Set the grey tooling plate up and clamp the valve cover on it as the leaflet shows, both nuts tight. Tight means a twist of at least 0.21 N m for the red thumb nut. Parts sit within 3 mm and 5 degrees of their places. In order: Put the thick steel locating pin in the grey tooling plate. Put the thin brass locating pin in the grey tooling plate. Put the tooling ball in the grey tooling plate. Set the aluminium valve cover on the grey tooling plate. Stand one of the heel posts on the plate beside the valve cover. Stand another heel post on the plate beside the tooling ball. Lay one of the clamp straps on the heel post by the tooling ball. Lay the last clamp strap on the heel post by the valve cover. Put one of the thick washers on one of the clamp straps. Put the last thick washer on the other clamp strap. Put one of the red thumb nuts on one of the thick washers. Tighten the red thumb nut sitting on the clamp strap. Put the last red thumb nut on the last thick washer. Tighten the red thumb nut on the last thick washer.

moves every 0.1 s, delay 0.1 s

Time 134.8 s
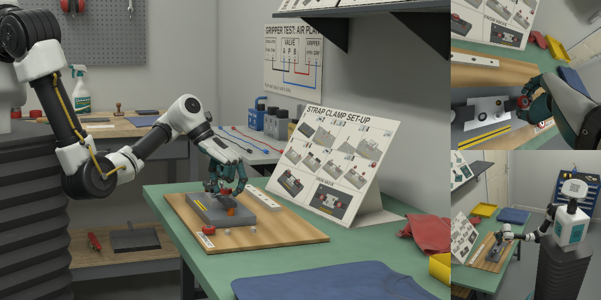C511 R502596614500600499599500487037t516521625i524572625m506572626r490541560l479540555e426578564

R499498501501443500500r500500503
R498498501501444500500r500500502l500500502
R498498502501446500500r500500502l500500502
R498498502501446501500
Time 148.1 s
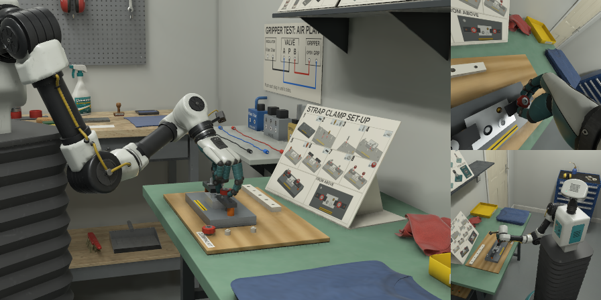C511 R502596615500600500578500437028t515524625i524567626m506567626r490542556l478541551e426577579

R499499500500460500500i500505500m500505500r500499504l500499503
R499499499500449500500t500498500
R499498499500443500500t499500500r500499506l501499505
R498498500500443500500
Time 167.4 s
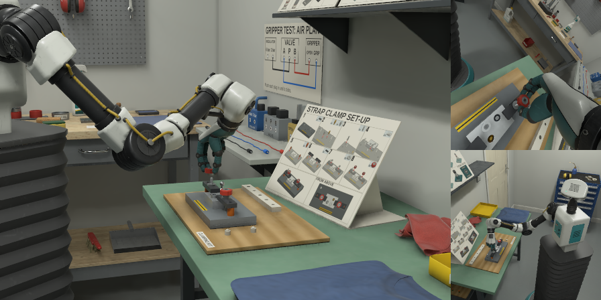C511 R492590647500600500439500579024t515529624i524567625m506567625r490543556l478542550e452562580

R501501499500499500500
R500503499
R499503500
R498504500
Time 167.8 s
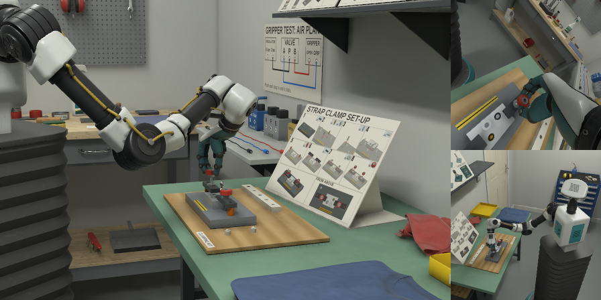C511 R492592647500600500439500579024t515529624i524567625m506567625r490543556l478542550e452562580

R498503500
Rt502511498
hold
hold
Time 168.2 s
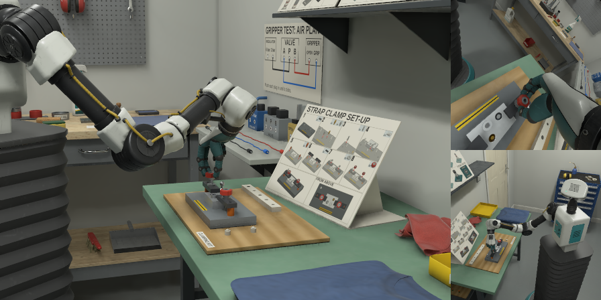C511 R492593647500600500438500579024t515528624i524567625m506567625r490543556l478542550e451562580

R499501499
R499503500t501510497i499495499m500495498
R498504500
R497504501500502500500t501509497
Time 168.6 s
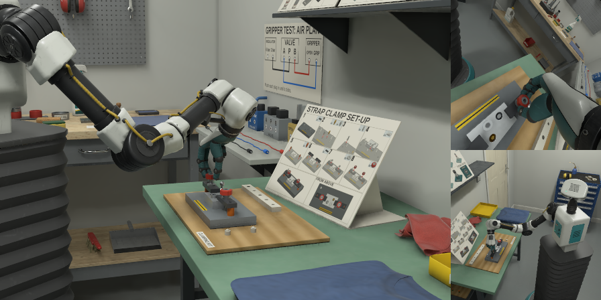C511 R492594647500600500439500579024t515528624i524567625m506567625r490543556l478542550e451563580

R498502501500508500500m500496499
R498500501500518500500i499496499
R498499500500534500500i499497499m500497499
R498499500500549500500
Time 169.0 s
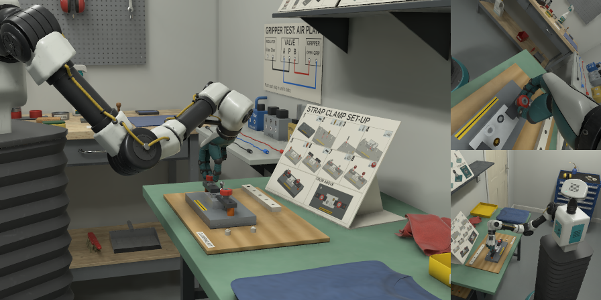C511 R492595647500600500454500589025t515527624i524566625m506566625r490543556l478542550e449564578

R498499500500556500500
R497499501500558499500
R498499501500557499500
R498499501500556499500
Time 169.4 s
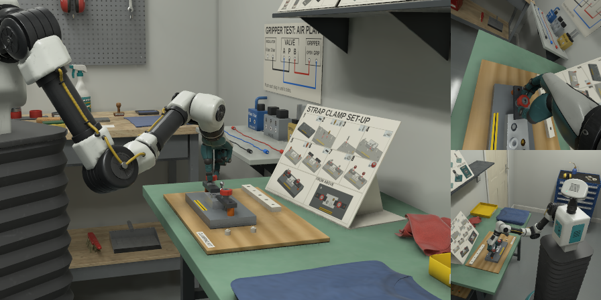C511 R492595647500600500538501592025t514528624i523567625m506567625r490543556l478542550e432575572

R499499501500555499500
R499499501500555499500
R499499501499556500500
R499499500499557500500
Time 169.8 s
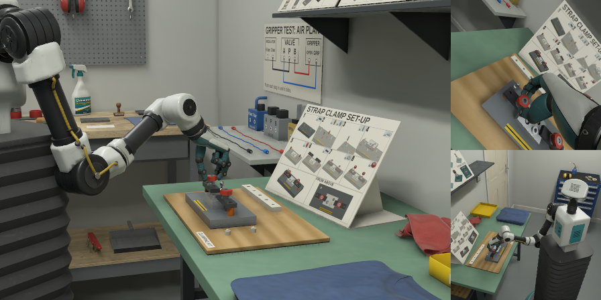C511 R492595647500600501588500548025t515528624i523567625m506567625r490543556l478542550e419579584

R499499500499558499500
R499499500499559499500
R499499501499558500500
R499499500499557500500t501508498m500497499
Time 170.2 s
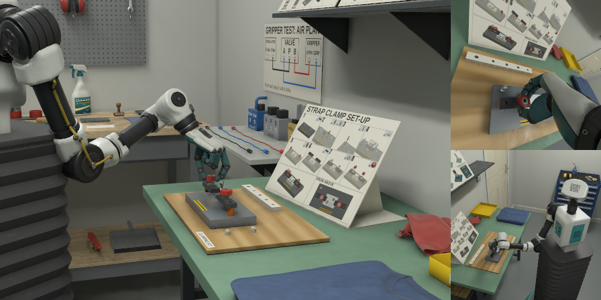C511 R492595647499600501591501459025t515528624i523567625m506567624r490543556l478542550e414572605

R499498500499546500500t501503500i500499500m500499500
R499498500499531500500t500499500i500501500m500501500
R499499500500510500500t500497500i500503500m500503500
R498499499500491500500i500503500m500503500
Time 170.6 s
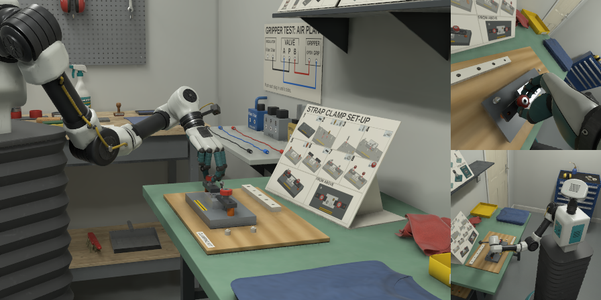C511 R492595647500600500563500423027t515526624i524568625m506568625r490543556l478542550e420566612

R498499499500470500500
R498498500500454500500
R498498500500445500500t500498500m500501500r500499502l500499501
R499498500501443499500i500501500m500502500r500497503l501497503
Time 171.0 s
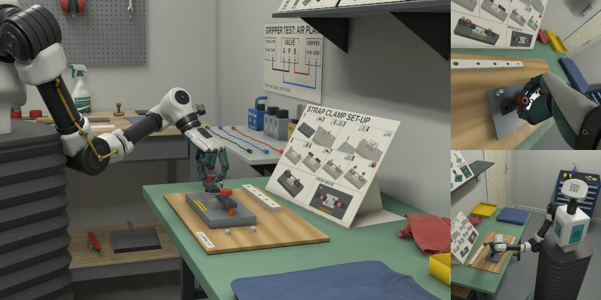C511 R492595647499600499592501460031t515524624i524570625m506570625r490543556l478542550e415571607

R500498500501443499500r500499505l500499504
R500498500501442500500t500498501i500501501r500499503l501499503
R499498500500443500500i500501501r500500506l501499506
R499498500501445500500r500499505
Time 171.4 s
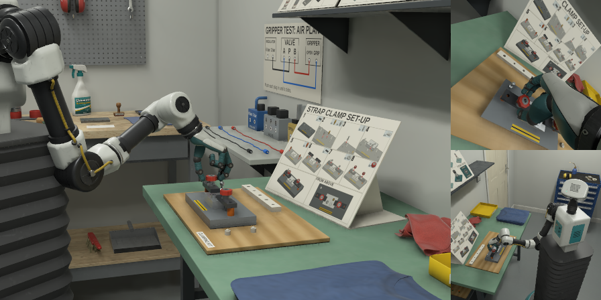C511 R492595647499600499592501539036t515522624i524572625m506572625r490541560l478540554e414578591

R499498500501445500500
R499497500501445500500r500500502
R498497501501444501500m500500501
R499498501501443501500
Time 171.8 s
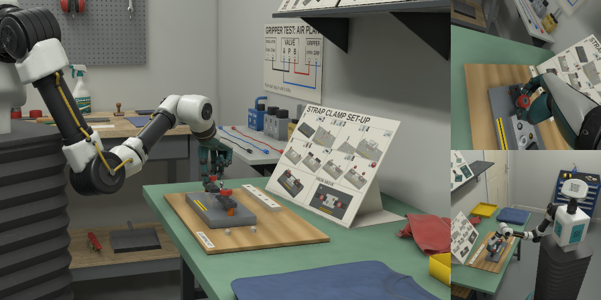C511 R492595647501600499528501596036t515521625i524572626m506572625r490540565l479539559e434574571

R499498500500443501500
R500497500500443501500t500502500i500498500m500498500l500500501
R499497501501452502500t500506500i500494500m500494500
R499497501501466502500t500506500i500494500
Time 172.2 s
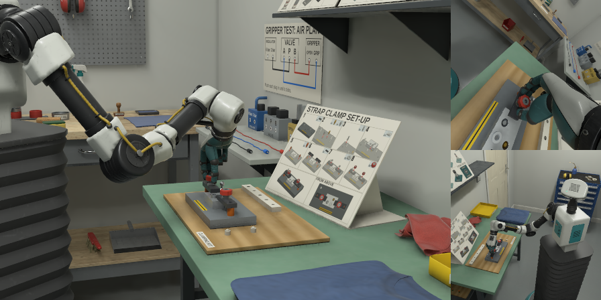C511 R492596647501600499459501591034t515522625i524571626m506571626r490540566l479539559e446567574

R499497500500481501500t500506500i500494500m500494500
R499497500500492500500t500500499i500493500m500494500
Rt500503499i500498499m500499499
Rt500507498i499497498m500498498l500501499
